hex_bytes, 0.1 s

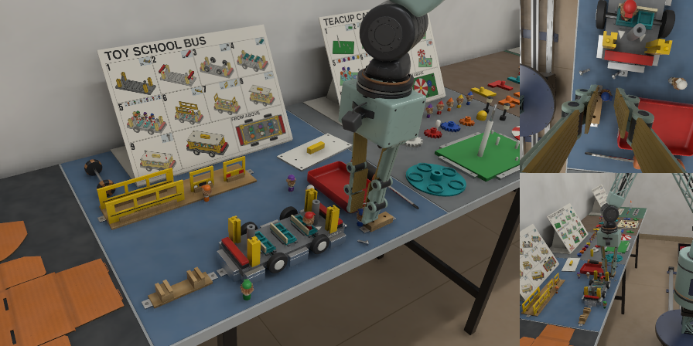R 208 529 720, 0 100 0, -53 0 85, 29. Base. Camera 579, 1 54 84, 100 -2 0

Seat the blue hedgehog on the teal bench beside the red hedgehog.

800800816800800800D54800800800
